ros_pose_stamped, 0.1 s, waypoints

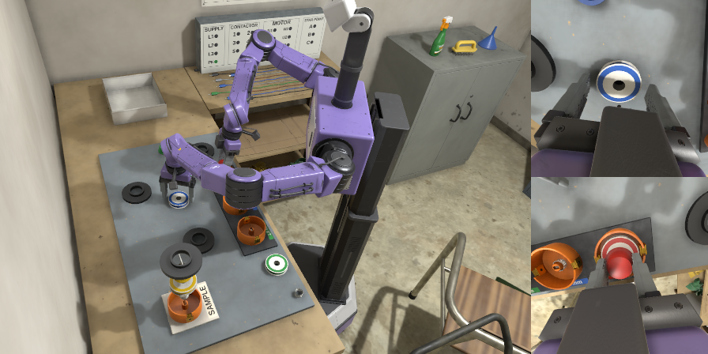R 416 50 105, 16 7 -98, 45 -89 0, 38. L 553 174 44, 0 0 -100, -100 7 0, 86. Base. Camera 268 1139 1078, 0 -73 -68, -99 -8 9
right_pose: {position: {x: 0.4161, y: 0.0500, z: 0.1049}, orientation: {x: -0.969, y: -0.229, z: -0.085, w: 0.018}}
right_gripper: {position: 0.0384}
left_pose: {position: {x: 0.5525, y: 0.1738, z: 0.0437}, orientation: {x: -0.683, y: 0.730, z: -0.001, w: 0.003}}
left_gripper: {position: 0.0857}
base: {forward: 0.0000, left: 0.0000, turn_left: 0.000}

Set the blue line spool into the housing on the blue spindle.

right_pose: {position: {x: 0.4162, y: 0.0503, z: 0.0954}, orientation: {x: -0.971, y: -0.223, z: -0.082, w: 0.017}}
right_gripper: {position: 0.0000}
left_pose: {position: {x: 0.5530, y: 0.1737, z: 0.0390}, orientation: {x: -0.683, y: 0.730, z: -0.001, w: 0.003}}
